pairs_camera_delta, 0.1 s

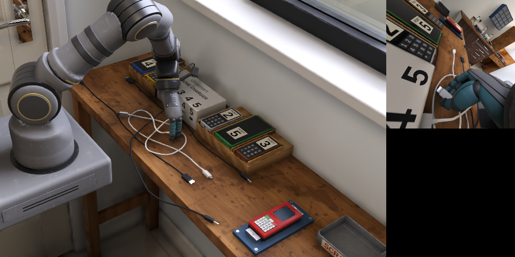R -51 10 1445, -6 75 66, 15 66 -74, 16, tips 13 23 105, 17 52 105, 4 53 105. Base. Camera 1689, 5 -80 -60

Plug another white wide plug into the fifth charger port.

position x=-1 y=+2 z=+3 rotation rx=-4.2 ry=+0.1 rz=-0.5 grip=-2 thumb thumb_x=+0 thumb_y=+3 thumb_z=-1 index index_x=+1 index_y=+0 index_z=+0 middle middle_x=+0 middle_y=+0 middle_z=+0 | base forward=+0 left=+0 turn_left=+0.0
